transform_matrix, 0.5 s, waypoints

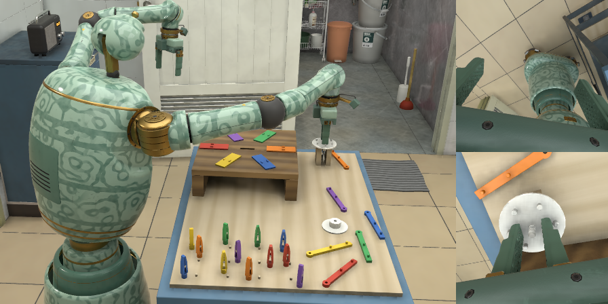R 678 -382 102, 0 0 -100, -72 -70 -1, 24. L 529 258 216, -10 0 -99, 0 -100 0, 110. Base. Camera -664 -1370 864, 61 66 -44, 74 -68 1
right matrix: 0.699 -0.716 0.004 0.678 -0.716 -0.699 0.004 -0.382 0.000 -0.006 -1.000 0.102; gripper: 0.024
left matrix: 0.995 0.001 -0.104 0.529 0.001 -1.000 0.002 0.258 -0.104 -0.002 -0.995 0.216; gripper: 0.110
base: 0.000 0.000 0.000

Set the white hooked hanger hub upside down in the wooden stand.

right matrix: 0.707 -0.707 0.004 0.679 -0.707 -0.707 0.005 -0.382 -0.001 -0.007 -1.000 0.098; gripper: 0.000
left matrix: 0.995 0.001 -0.103 0.529 0.001 -1.000 0.002 0.258 -0.103 -0.002 -0.995 0.217
